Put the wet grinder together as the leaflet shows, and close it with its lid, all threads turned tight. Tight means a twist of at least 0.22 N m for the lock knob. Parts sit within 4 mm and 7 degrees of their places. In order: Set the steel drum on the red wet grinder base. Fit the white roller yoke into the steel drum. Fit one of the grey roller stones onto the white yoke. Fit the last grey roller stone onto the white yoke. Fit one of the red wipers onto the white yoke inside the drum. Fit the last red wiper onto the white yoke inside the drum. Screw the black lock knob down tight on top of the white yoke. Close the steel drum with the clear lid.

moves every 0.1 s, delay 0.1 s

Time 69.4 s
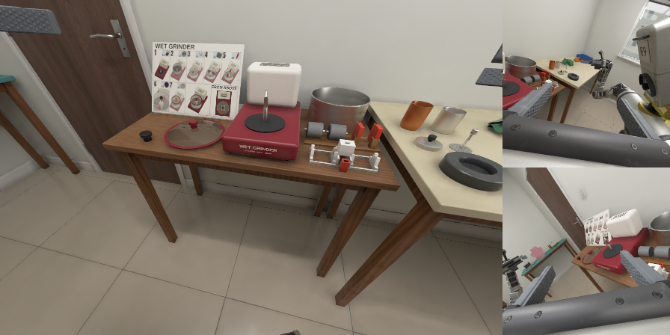C539 R571515314432507573571534562110e608583266 L451503299599507513513488402110e385562258 E490540

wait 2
R499500501
R496500502499499500500
R493500503498498500500e500497506
R491500504497497500500e498497510
R489501505496496500500e498496511
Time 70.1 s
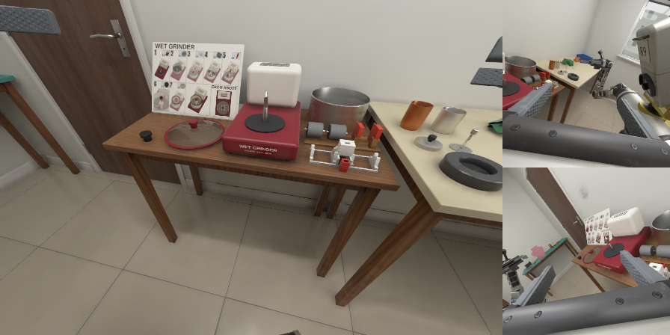C539 R569515314431508572570535563110e608582267 L451503299599507513513488402110e385562258 E490540

R487501505495495500500e499495511
R484501506495495500500e499493513
R481501507494495499500e499492515
R479502507493495498500e499490516
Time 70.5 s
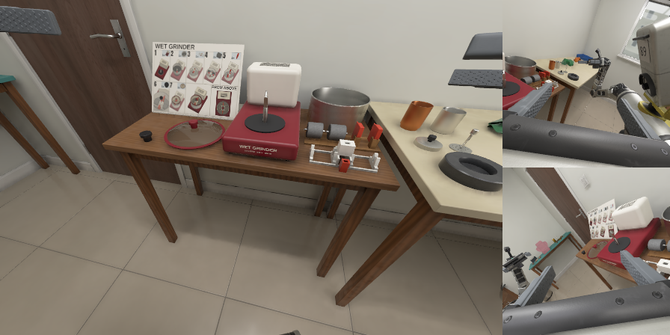C539 R563515317426513566565539565110e607580272 L451503299599507513513488402110e385562258 E490540

R478503507492494498500e498489517
R477503507492494498500e498488517
R475504507491495496500e498486518
R474505506490496495500e498483518
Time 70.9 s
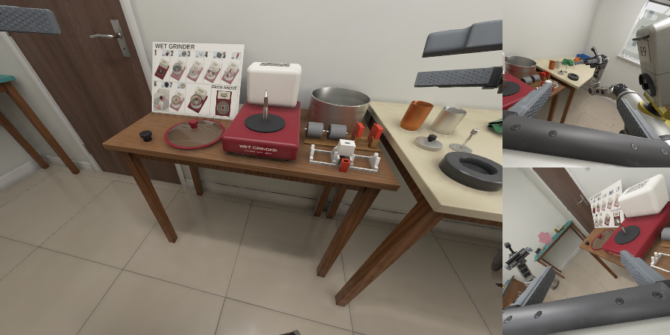C539 R554516320422522558561545565110e607575279 L451503299599507513513488402110e385562258 E490540

R474506506490496494500e498482518
R475508506490497493500e499481517
R476509505490498492500e499480516
R477510504489500491500e499479516
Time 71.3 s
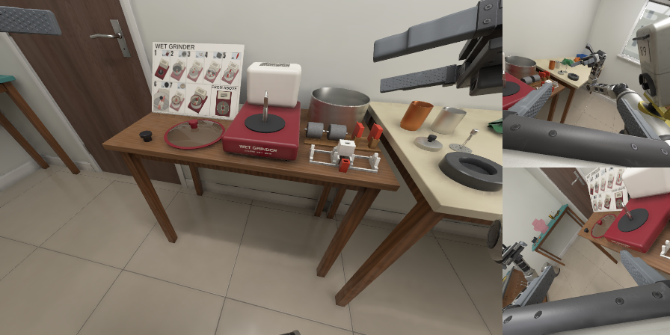C539 R543519322421537549562549562110e606567286 L451503299599507513513488402110e385562258 E490540

R479512505489501491500
R481514506490503490500
R484515506490504489500e499475511
R488516506490506488500e502474508
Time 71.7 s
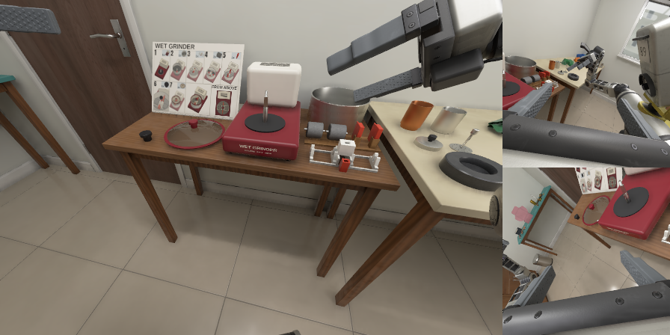C539 R534524324428555543569549553110e605558293 L451503299599507513513488402110e385562258 E490540

R492517507491507488500e502474506
R495517507492509488500e500475506
R499517508492510488500e500476505
R503517508493511488500e500475503
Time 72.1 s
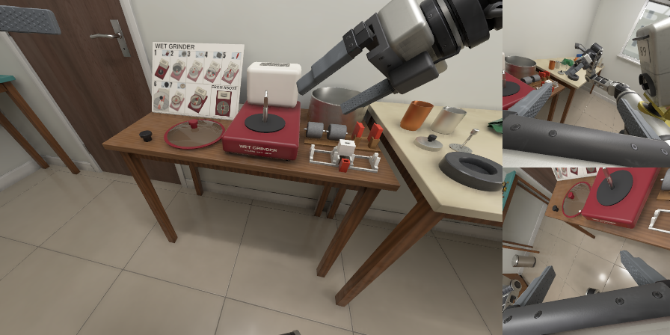C539 R530531327444572541582541539110e605547296 L451503299599507513513488402110e385562258 E490540

R507516509494512488500e502477501
R510515509495513489500e501478500
R512514509495514490500e502480498 Le500501499
R514513508496514490500e503480497
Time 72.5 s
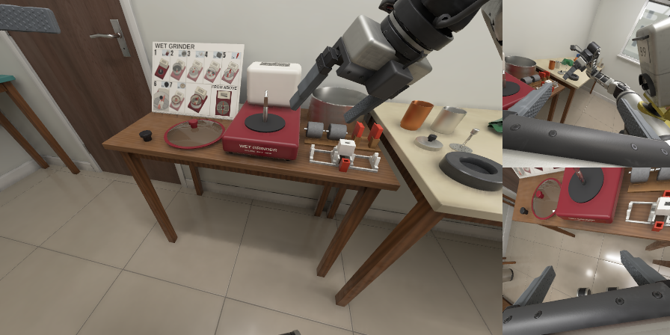C539 R532538331465584542594529520110e606537297 L451503299599507513513488402110e385562258 E490540

R516512508497513490500e504482496
R517510508498513491500e502485497
R518508507498513492500e502484496
R518507506498513493500e502486496
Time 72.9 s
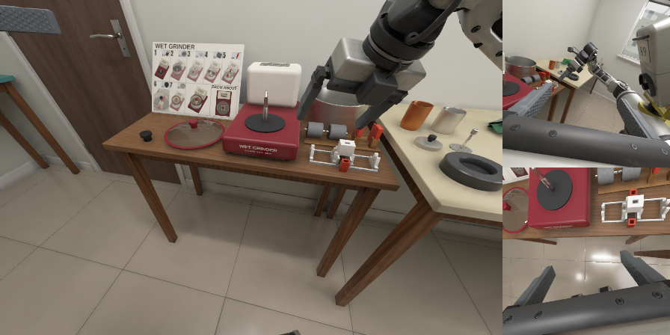C539 R539543335486589542599516499110e607530296 L451503299599507513513488402110e385562258 E490540

R518506506499512494500e503488495
R516506505499510494500e502490496
R515504504499509495500e502491496
R513503503500508496500e502492496
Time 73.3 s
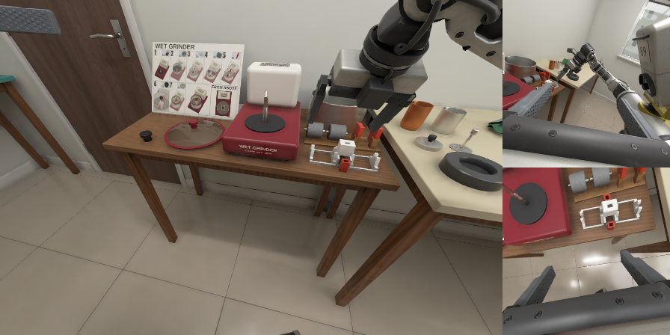C539 R545546337501591542598507483110e608524294 L451503299599507513513488402110e385562258 E490540

R512502502500507497500e502493496
R509502501500505497500
R506502501500504498500
R503501501
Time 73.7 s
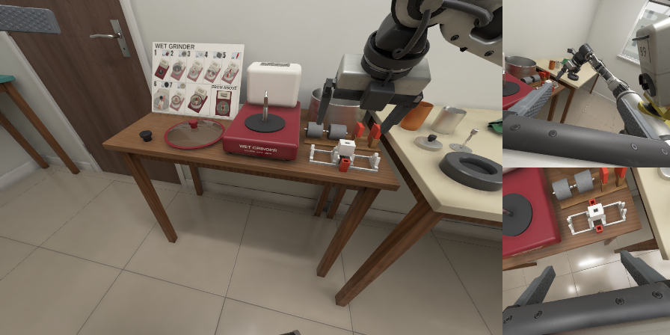C539 R551547338511591540596501472110e609522292 L451503299599507513513488402110e385562258 E490540

hold
hold
hold
R500498500 L500498500
R500493500e500491499 L500493500e500493500
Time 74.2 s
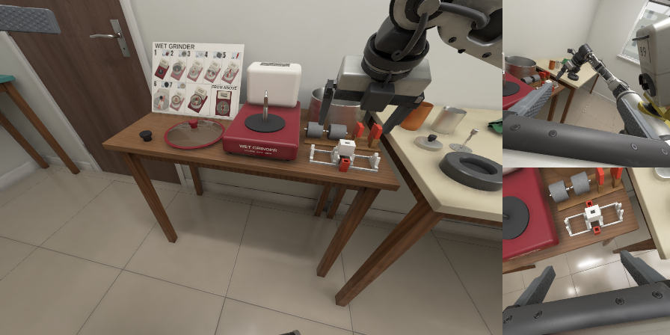C539 R552547338513591540595500470110e609522292 L451503299599507513513488402110e385562258 E490540

R500485500e500482499 L500485500e500485499
R500478500e500477500 L500478500e500478500
R500474500e499476501 L500473500e500474502
R500473500e499476501 L500473500e500474502
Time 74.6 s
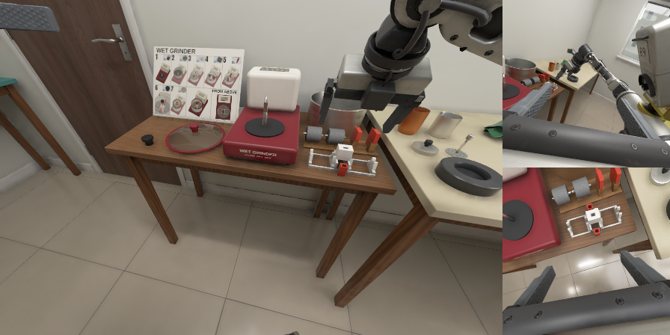C539 R552547339513591540595500470110e609520292 L451503299599507513513488402110e385560258 E490540

R500474500e499476500 L500475500e500476501
R500478500e500478500 L500479500e500479500
R500480500e500479500 L500480500e500479499
R500482500e501479500 L500481500e500480498
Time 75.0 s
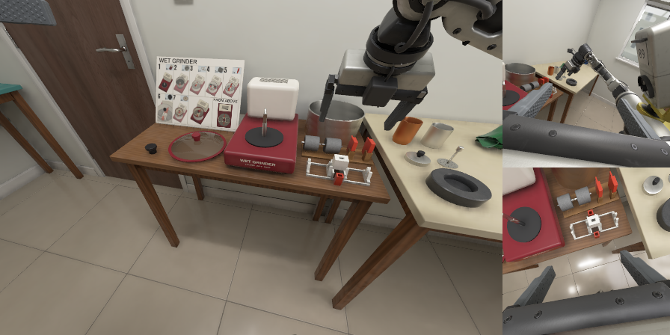C539 R552545339513591540595500470110e608521292 L451501299599507513513488402110e385560259 E490540

R500486500e501482499 L500486500e500485497
Le500493498
hold
hold
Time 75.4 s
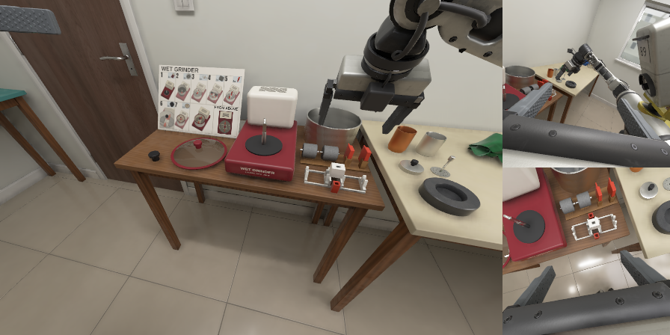C539 R552547339513591540595500470110e609521292 L451503299599507513513488402110e385562258 E490540

hold
hold
B501500500
B507500500
R500500500 B518500500
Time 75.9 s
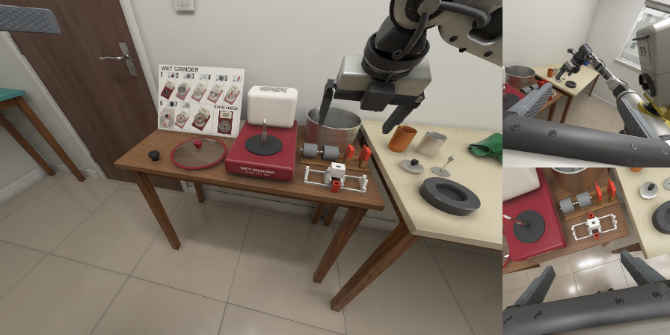C539 R552547339513591540595500470110e609521292 L451503299599507513513488402110e385562258 E490540

B532500500
B543500500
B552500500
B559500500
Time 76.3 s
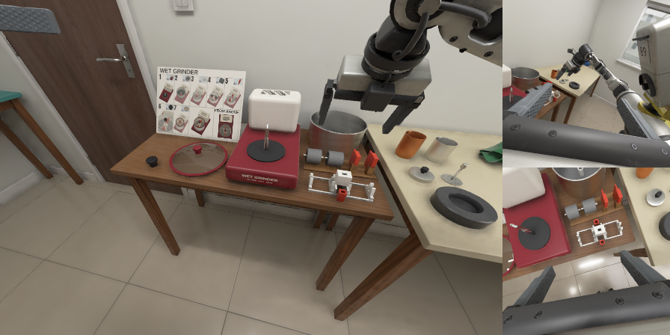C539 R552547339513591541595500470110e609521292 L451503299599507513514489402110e385562258 E490540

B564500500
B566500500
B566500500
B562500500
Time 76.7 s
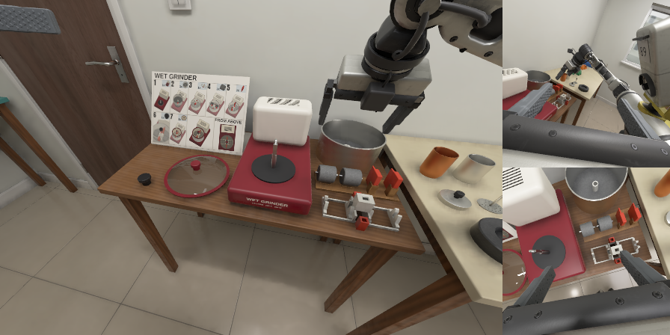C539 R552547338513591540595500470110e609521292 L451503299599507513514488402110e385562258 E490540

B556500500
B548500500
B538500500
B527500500
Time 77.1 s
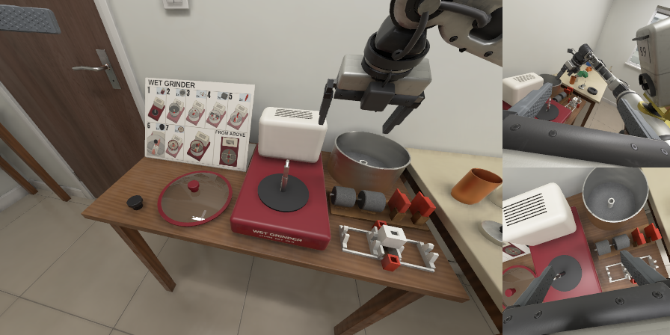C539 R552547338513591540595500470110e609521292 L451503299599507513513488402110e385562258 E490540

B514500500
B504500496
B499500484
B499500467
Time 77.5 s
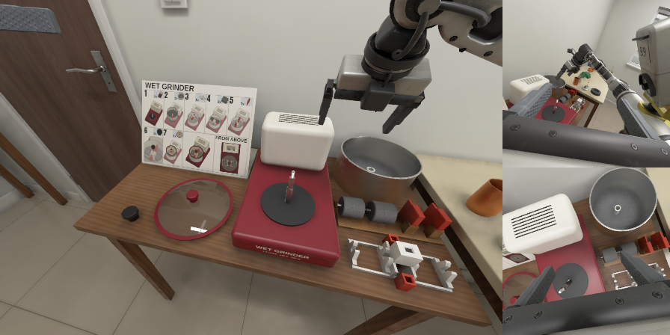C539 R552547338513591540595500470110e609521292 L451503299599507513513488402110e385562258 E490540

R502500500 L501500501 B500500451
B501500439
B501500433
L501500500 B501500431
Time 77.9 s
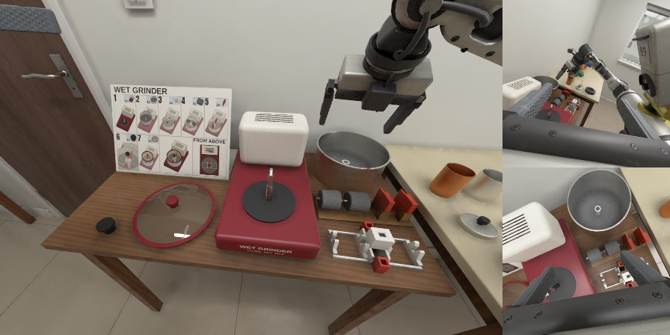C539 R552547338513591540595500470110e609521292 L451503299599507513513488402110e385562258 E490540

B500500435
B500500443
B500500456
L499500500 B500500472
